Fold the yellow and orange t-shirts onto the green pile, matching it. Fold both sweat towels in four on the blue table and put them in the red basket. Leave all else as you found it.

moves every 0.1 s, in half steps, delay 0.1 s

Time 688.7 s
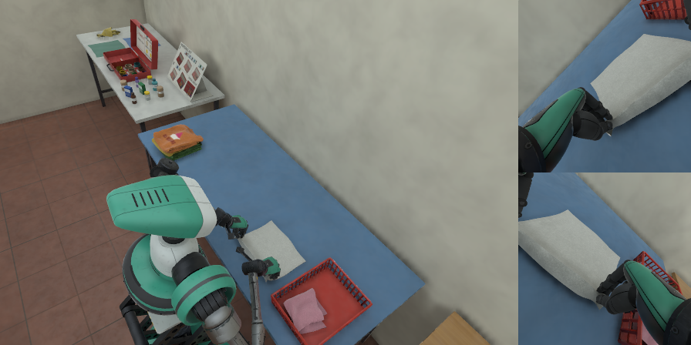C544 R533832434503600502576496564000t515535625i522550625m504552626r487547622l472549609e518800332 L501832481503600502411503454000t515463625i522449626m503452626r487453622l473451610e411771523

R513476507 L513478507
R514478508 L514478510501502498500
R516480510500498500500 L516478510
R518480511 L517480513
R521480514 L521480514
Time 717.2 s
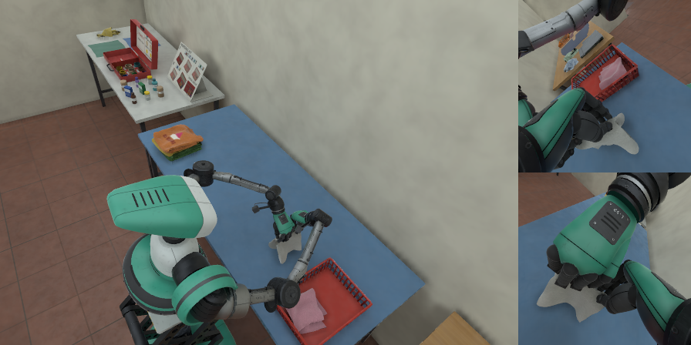C544 R563806472500600500444500583002t515536625i521553626m502552626r487547622l472549609e540778385 L544806459499600500444500583000t515464624i521447626m504450627r487451623l473451609e455763513

hold
hold
hold
hold
hold
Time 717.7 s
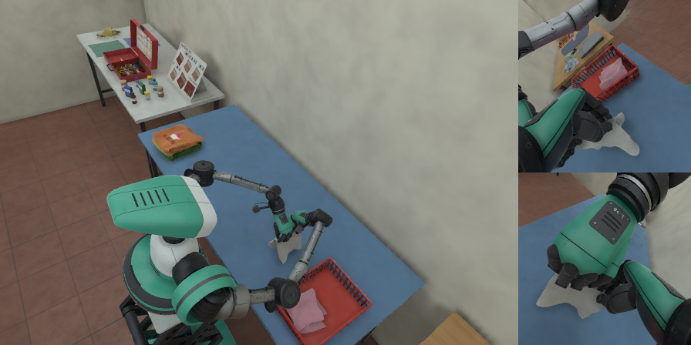C544 R563806472500600500444500583002t515536625i521553626m502552626r487547622l472549609e540778385 L544806459499600500444500583000t515464624i521447626m504450627r487451623l473451609e455763513

hold
hold
hold
hold
hold
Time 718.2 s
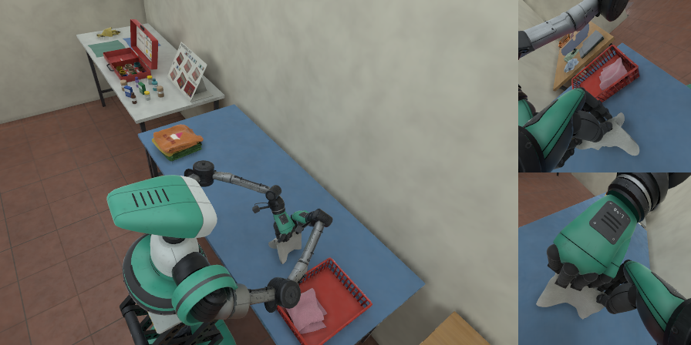C544 R563806472500600500444500583002t515536625i521553626m502552626r487547622l472549609e540778385 L544806459499600500444500583000t515464624i521447626m504450627r487451623l473451609e455763513

hold
hold
hold
hold
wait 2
R502498499493500494500 L499500498493500496500
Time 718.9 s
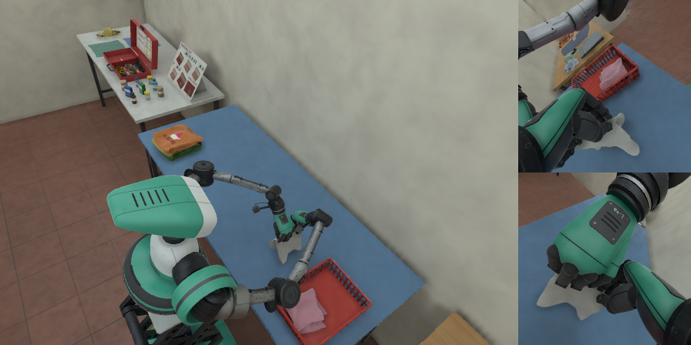C544 R563806472500600500444500583002t515536625i521553626m502552626r487547622l472549609e540778385 L544806459499600500444500583000t515464624i521447626m504450627r487451623l473451609e455763513

R501498496485500488500 L501500498486500490500
R501498498479500484500 L501502498481500487500
R501498498479500484500 L500500500479500484500
R501500498477502484500 L500500500477500484500
R501500498475502483500 L501502498475500483500e469528506
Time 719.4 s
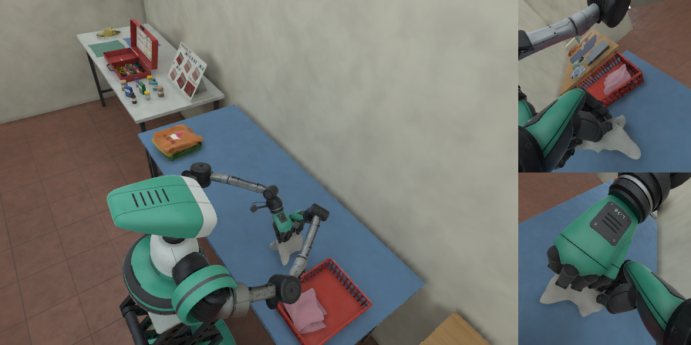C544 R564806471510599486445517582001t515536625i521552626m502552626r487547622l472549609e540773388 L544806459509599486445517582000t515463624i521447626m504449627r487451623l473451609e450769514

R500500500475500483500 L501502498475500483500
R500498500477500486500 L500502500477498486500
R500502500481500487500 L498504499479500486500
R500504500483500487500 L500504500482500489500
R501504498484500490500 L500506500484500490500
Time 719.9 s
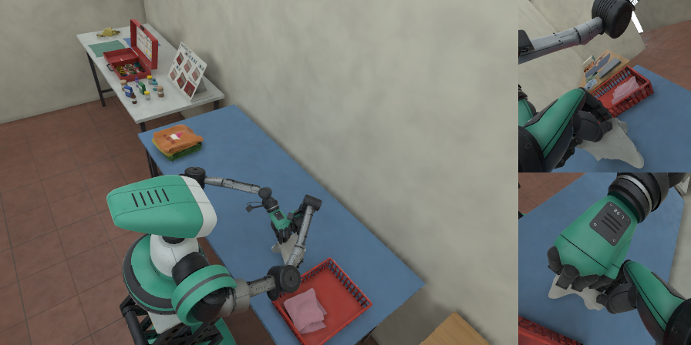C544 R564806470522592467449540576001t515536625i521552626m502552625r487547622l472549609e539769395 L545806458522592467449540577000t515463624i521447626m504449627r487451623l473451609e444777514

R500504500486500490500 L501506498486500490500
R500508500486500490500 L499508498486500490500
R500508500486500490500 L498508499486500492500
R500508500486500490500 L498510501486500492500
R500508500488500491500 L498510499487500493500
